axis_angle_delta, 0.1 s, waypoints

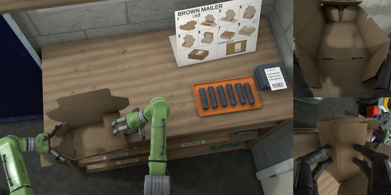R 557 -121 901, -5 69 -72, -5 72 69, 50, tips 18 -33 147, 18 33 147, -18 33 147, -18 -33 147. L 547 122 851, 3 -88 -47, -100 -3 0, 126, tips 19 89 137, 18 -89 136, -18 -78 143, -18 78 142. Base. Camera 180 -190 2204, 37 -5 -93, -15 -99 -1

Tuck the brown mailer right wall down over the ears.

right position: 0.0 0.2 -0.3; rotation: -1.00 -0.07 0.00 5.2; gripper: 5.0; index: 0.0 -0.1 -0.1; middle: 0.0 0.0 0.0; ring: 0.0 0.0 0.0
left position: 0.1 -0.1 -0.1; rotation: 0.99 0.15 -0.03 0.3; thumb: 0.0 -0.5 0.3; index: 0.0 0.5 0.3; middle: 0.0 0.3 0.1; ring: 0.0 0.0 0.0
base: 0.0 0.0 0.0
